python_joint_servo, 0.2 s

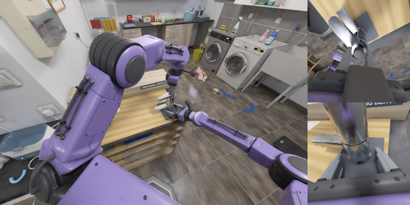R joints 77 21 76 80 -30 -9 112, 580 116 41, 33 86 -39, 93 -35 0, 78. L joints 139 -11 5 71 27 -80 126, 589 138 196, 0 1 -100, 100 8 0, 35. Torso joints 756. Base. Head 26 48. Camera 116 33 610, 60 29 -74, 44 -90 0
right.servo_j([1.349, 0.364, 1.322, 1.388, -0.517, -0.151, 1.962])
right.gripper.move(0.078)
left.servo_j([2.427, -0.189, 0.088, 1.244, 0.479, -1.389, 2.207])
left.gripper.move(0.035)
torso.move(0.756)
base.move(0.000, 0.000, 0.000)
head.move(0.452, 0.838)

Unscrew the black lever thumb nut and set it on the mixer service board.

right.servo_j([1.353, 0.340, 1.289, 1.355, -0.514, -0.162, 1.974])
left.servo_j([2.395, -0.092, 0.204, 1.222, 0.316, -1.396, 1.641])
torso.move(0.755)
